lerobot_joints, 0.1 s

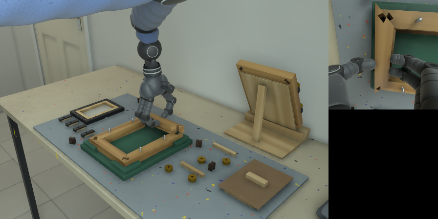R joints 98 28 -116 93 -67 0 -26, 835 -151 62, 8 -4 -100, -100 -2 -8, 26, tips 0 -27 158, 15 22 160, -15 22 160. Torso joints 724. Base. Camera 154 -921 614, 61 66 -44, 73 -68 -1
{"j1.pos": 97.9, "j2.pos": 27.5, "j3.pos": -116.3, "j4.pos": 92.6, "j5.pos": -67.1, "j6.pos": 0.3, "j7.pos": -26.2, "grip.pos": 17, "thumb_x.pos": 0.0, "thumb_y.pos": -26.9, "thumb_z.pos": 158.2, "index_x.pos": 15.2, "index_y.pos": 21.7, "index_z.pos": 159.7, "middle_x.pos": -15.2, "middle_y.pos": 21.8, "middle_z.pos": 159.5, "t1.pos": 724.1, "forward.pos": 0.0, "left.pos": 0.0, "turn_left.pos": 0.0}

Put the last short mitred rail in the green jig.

{"j1.pos": 97.7, "j2.pos": 27.7, "j3.pos": -116.3, "j4.pos": 93.0, "j5.pos": -67.0, "j6.pos": 0.0, "j7.pos": -26.0, "grip.pos": 7, "thumb_x.pos": 0.0, "thumb_y.pos": -15.2, "thumb_z.pos": 152.7, "index_x.pos": 15.2, "index_y.pos": 12.3, "index_z.pos": 155.7, "middle_x.pos": -15.2, "middle_y.pos": 11.9, "middle_z.pos": 155.3, "t1.pos": 724.1, "forward.pos": 0.0, "left.pos": -0.1, "turn_left.pos": 0.0}
